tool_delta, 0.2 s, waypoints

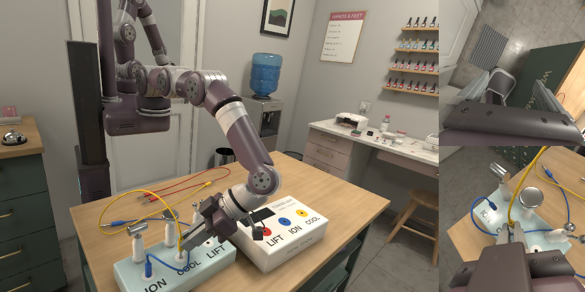R -34 403 428, -68 73 -5, -9 -1 100, 12. L -251 236 1376, 29 96 7, 82 -21 -54, 94. Base. Camera 499, 3 36 93, 100 -9 0

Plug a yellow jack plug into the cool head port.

R492500510500500500488 L500500500
